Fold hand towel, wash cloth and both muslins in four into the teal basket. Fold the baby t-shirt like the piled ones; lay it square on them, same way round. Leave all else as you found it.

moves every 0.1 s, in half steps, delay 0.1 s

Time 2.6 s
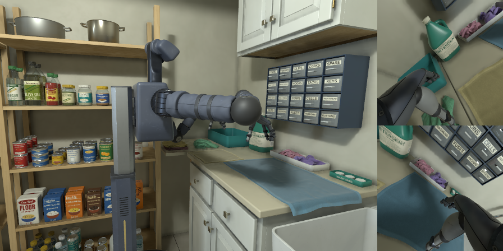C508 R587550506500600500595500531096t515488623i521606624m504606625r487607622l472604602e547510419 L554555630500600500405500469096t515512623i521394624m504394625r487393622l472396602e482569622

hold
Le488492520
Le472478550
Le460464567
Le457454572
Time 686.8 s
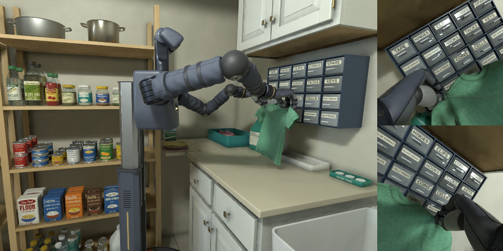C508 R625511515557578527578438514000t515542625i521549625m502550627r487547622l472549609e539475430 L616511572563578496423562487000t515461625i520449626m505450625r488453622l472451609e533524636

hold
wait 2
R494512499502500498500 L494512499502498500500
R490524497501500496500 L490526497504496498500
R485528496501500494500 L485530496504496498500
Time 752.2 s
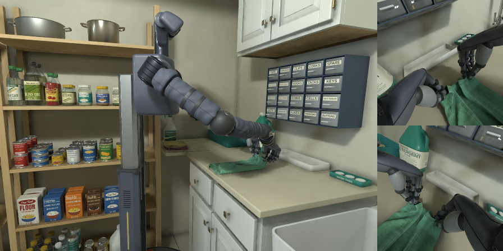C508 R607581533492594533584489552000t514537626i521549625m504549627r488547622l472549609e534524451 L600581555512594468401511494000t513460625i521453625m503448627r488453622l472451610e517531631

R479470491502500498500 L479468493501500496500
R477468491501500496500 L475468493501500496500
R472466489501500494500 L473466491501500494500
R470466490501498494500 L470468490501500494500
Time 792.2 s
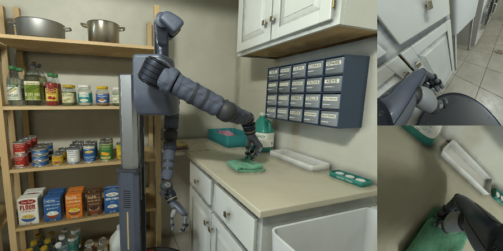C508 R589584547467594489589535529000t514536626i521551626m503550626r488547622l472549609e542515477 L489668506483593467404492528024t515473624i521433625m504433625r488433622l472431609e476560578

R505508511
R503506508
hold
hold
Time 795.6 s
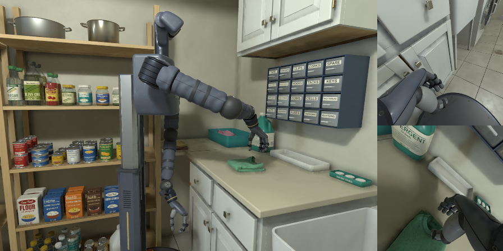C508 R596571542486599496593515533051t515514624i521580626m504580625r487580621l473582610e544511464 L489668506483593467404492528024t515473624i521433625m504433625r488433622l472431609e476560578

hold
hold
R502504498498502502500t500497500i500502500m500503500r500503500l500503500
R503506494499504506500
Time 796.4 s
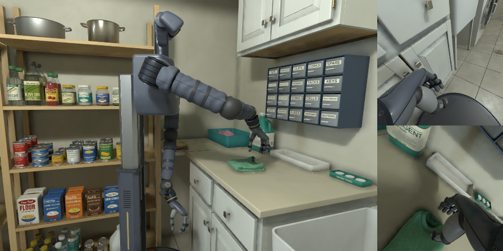C508 R596573540480598495594520529056t515511624i521582626m504582625r487583621l473585610e544511464 L489668506483593467404492528024t515473624i521433625m504433625r488433622l472431609e476560578

R505520491495510511500
R503522494495510511500
R503524494497510510500
R503526494497510510500
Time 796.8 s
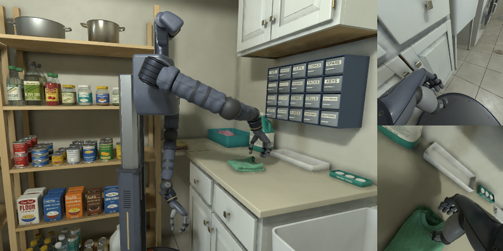C508 R597577538472596494593529521056t515511624i521582626m504582625r487583621l473585610e543512469 L489668506483593467404492528024t515473624i521433625m504433625r488433622l472431609e476560578

R501526496497506506500
R500526496499504504500
R500526496
R498528496500500500500
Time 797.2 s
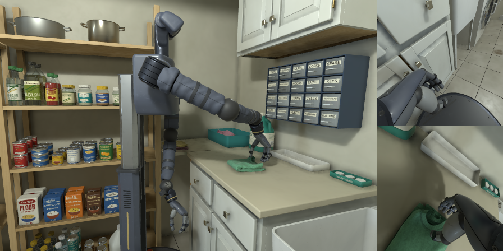C508 R597582537466594494593534515056t515511624i521582626m504582625r487583621l473585610e542514472 L489668506483593467404492528024t515473624i521433625m504433625r488433622l472431609e476560578

R498528496
R498524498
R500514498
hold
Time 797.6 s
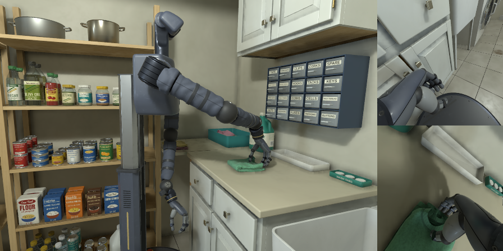C508 R596588536466594494593535515056t515511624i521582626m504582625r487583621l473585610e541516473 L489668506483593467404492528024t515473624i521433625m504433625r488433622l472431609e476560578

hold
hold
Ri500502500
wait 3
R500502500
Ri501502500
hold
Ri501503500
Ri500503500
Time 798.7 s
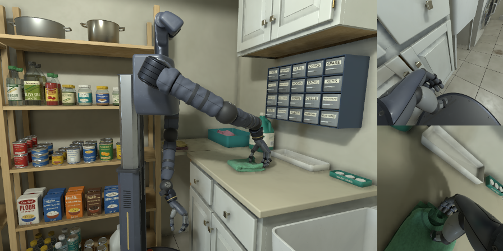C508 R596588536466594494593534515056t515511624i521582625m504582625r487583621l473585610e541516473 L489668506483593467404493528024t515473624i521433625m504433625r488433622l472431609e476560578

hold
hold
Ri500503500
hold
hold
Ri500504500
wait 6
Ri500504500
R500502500t500505500i500497500m500495500r500495500l500496500
R498502500t500508500i500493500m500492500r500492500l500494500
R496502500t500506500i500497500m500499500r500494500l500494500
R496502500t501511499i500494500m500498500r500495500l500495500
R494500499t501514498i500492499m500497499r500496500l500495500
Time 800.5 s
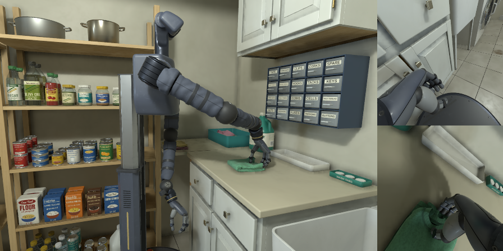C508 R596589536466594494593534515044t515517624i521577625m504577625r487576621l473579610e541517473 L489668506483593467404492528024t515473624i521433625m504433625r488433622l472431609e476560578

R494502499t501513498r500496500
R494502499t500510498i500493499m500495499r500495500l500495500
R494502499t500506499i500495500m500495500r500495500l500495500
R494502499t500504499i500495500m500495500r500495500l500495500
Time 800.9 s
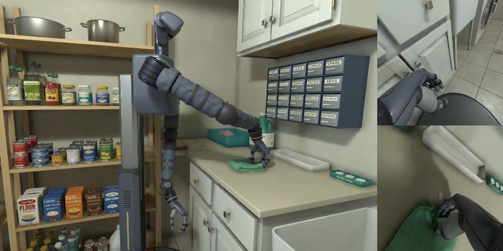C508 R595589536466594494593534515025t516532622i521569624m504573624r487571621l473574610e541517472 L489668506483593467404492528024t515473624i521433625m504433625r488433622l472431609e476560578

Rt500502500m500496500r500496500l500496500e503494496
R496500500t500499501r500496500l500496500
Rt499497501i500501500r500497500l500496500
Rt499496502m500499501r500497500
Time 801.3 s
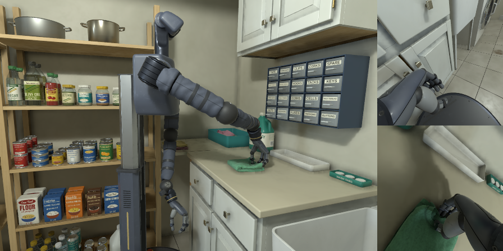C508 R594589536466594494593534515016t516535622i521564624m504568624r487566621l473568610e541517471 L489668506483593467404493528024t515473624i521433625m504433625r488433622l472431609e476560579

Rt500496502i500501501
Rt500497501l500499500
Rm500499500r500498500l500498500
Ri500499500m500498500r500497500l500497500
Rt500502500i500498500r500498500
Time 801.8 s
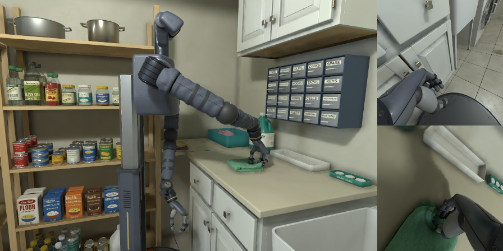C508 R594590536466594494593534515021t515530624i521565625m504567625r487562622l473564610e541517471 L489668506483593467404492528024t515473624i521433625m504433625r488433622l472431609e476560579

R498504500501500496500t500507498i500496499m500498499
R496506500501500490500t501512497i500494498m500497499
R496504499501500490500t501512497i500494498m500496499r500499500
R496502499503500490500
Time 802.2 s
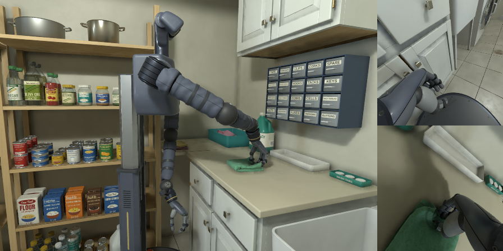C508 R593590536470595495594530516009t516538622i521560624m504564624r487561622l473562610e541517470 L489668506483593467404492528024t515473624i521433625m504433625r488433622l472431609e476560579

R496502499503500490500i500497500m500498500r500498500l500499500
R496502499501500490500t500504499i500497500m500498500r500498500l500498500
R496502499501500490500m500498500r500498500
R496502500503500492500t500505499i500496499m500498500r500498500l500498500
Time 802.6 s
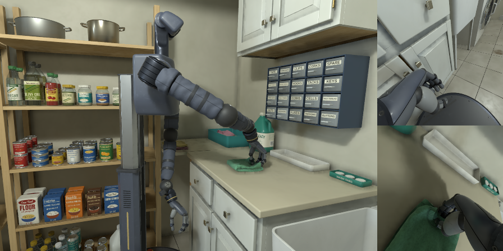C508 R593591536478597496596523516003t516541622i521558624m504561624r487559622l473561610e540519466 L489668506483593467404492528024t515473624i521433625m504433625r488433622l472431609e476560579

R498502500501500494500m500498500r500498500l500498500
R498502500500500498500i499495499m500498500r500498500
Rt500506498m500498499r500498500l500498500
Ri500494499m500498500r500498500
Rm500498500r500498500l500498500
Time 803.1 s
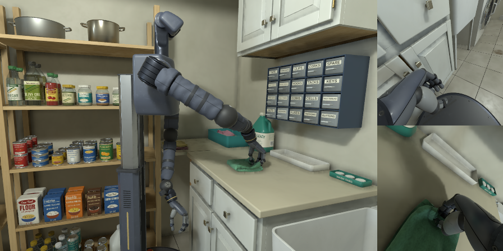C508 R593591536481598497597519516002t516542622i520558625m504559624r487556622l473558610e539519464 L489668506483593467404493528024t515473624i521433625m504433625r488433622l472431609e476560579

Rt501507498i500494498m500498500
Ri499494498m500498499r500498500
Rm500498499l500499500
R500504500t501508497i500493498
Ri500493498
R500502500m500498500
R500494498499500504500
R498486498499500508500r500499500l500499500
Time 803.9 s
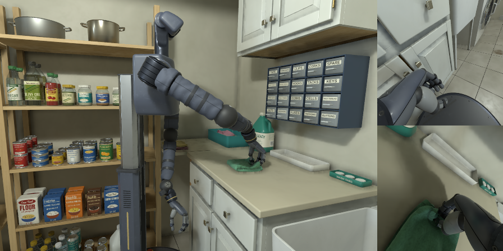C508 R593591536481598497597519516000t516542622i521558625m504557624r487554622l473556610e539519464 L489668506483593467404493528024t515473624i521433625m504433625r488433622l472431609e476560579

R498482500499500508500m500498499
R500478502499500510500
R498476500497500510500
R498476500497500510500
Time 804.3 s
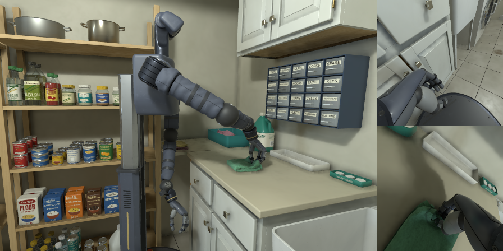C508 R592587536475597496595525516000t516542622i521557625m504556624r487553622l473555610e540517465 L489668506483593467404492528024t515473624i521433625m504433625r488433622l472431609e476560579

R496478499498500512500
R496478499498500512500
R496480499499500510500
R494482501499500510500
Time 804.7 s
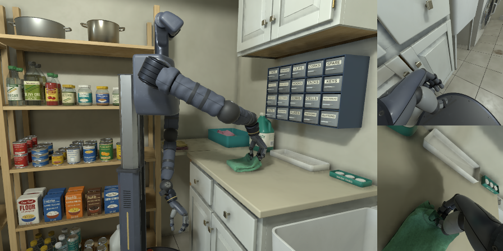C508 R591582535467594494593534515000t516542622i521557625m504556624r487553622l473555610e542515466 L489668506483593467404492528024t515473624i521433625m504433625r488433622l472431609e476560579

R494486501499500510500
R496488500499500508500
R498494498499500504500
hold
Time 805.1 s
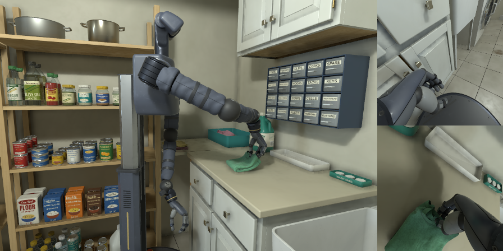C508 R590579536460592494590540515000t516542622i521557625m504556624r487553622l473555610e543513467 L489668506483593467404492528024t515473624i521433625m504433625r488433622l472431609e476560579

hold
hold
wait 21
R492486499500500502500
R486474498499500504500
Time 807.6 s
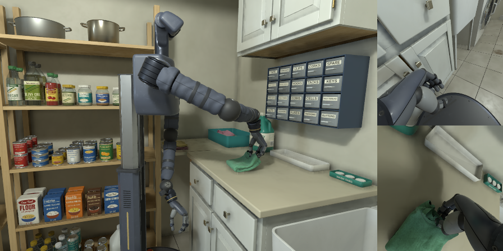C508 R589578535460591493590541515000t516542622i521557625m504556624r487553622l473555610e543513467 L489668506483593467404492528024t515473624i521433625m504433625r488433622l472431609e476560579

R483468496499502504500e506482485
R481466496499502504500
R479464495499500504500
R479462493500502504500
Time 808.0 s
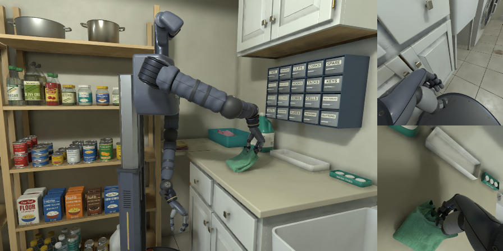C508 R585571535457590493589544514000t516542622i521557625m504556624r487553622l473555610e544510465 L489668506483593467404492528024t515473624i521433625m504433625r488433622l472431609e476560578

R476458487500510504500
R473456481500516504500
R475458477500520504500
R481462476499520504500
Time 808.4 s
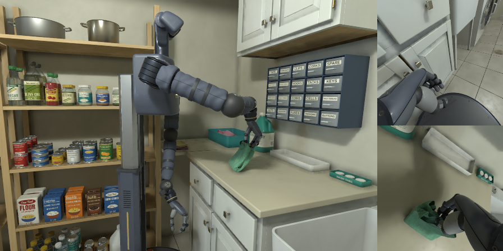C508 R580562531455589497589546507000t516542622i521557625m504556624r487553622l473555610e544508459 L489668506483593467404492528024t515473624i521433625m504433625r488433622l472431609e476560578

R490474481498522502500
R500484484500524500500
R504488485500524502500i499493498
R504488485500524502500
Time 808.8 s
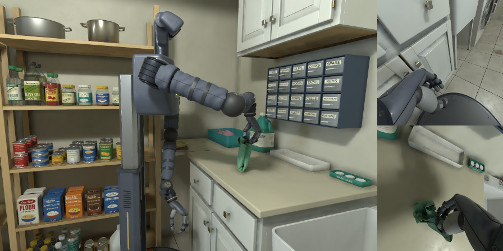C508 R579557528454589505588546491000t515542622i521557625m504556624r487553622l473555610e544507454 L489668506483593467404492528024t515473624i521433625m504433625r488433622l472431609e476560578

R504490483500524500500
R504492483498524500500r500499500e498494486
R504492483498524500500
R504490485500526500500
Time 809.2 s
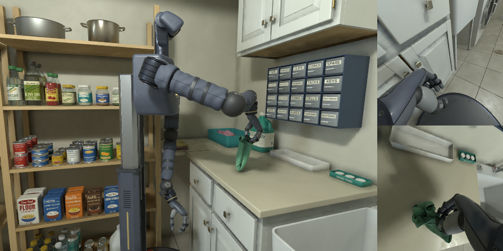C508 R580555524455588513585547475000t515542622i521557625m504556624r487553622l473555610e544507452 L489668506483593467404492528024t515473624i521433625m504433625r488433622l472431609e476560578

R504492485500526500500
R504492483500524500500
R504494483500524500500
R504494483500524500500
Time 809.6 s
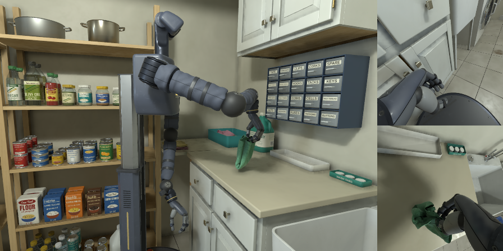C508 R581553521459588521579547460000t515542622i521557625m504556624r487552622l473555610e543507450 L489668506483593467404492528024t515473624i521433625m504433625r488433622l472431609e476560578

R504494483500524500500
R504494485500524500500
R504496485500524500500
R504498485500522500500
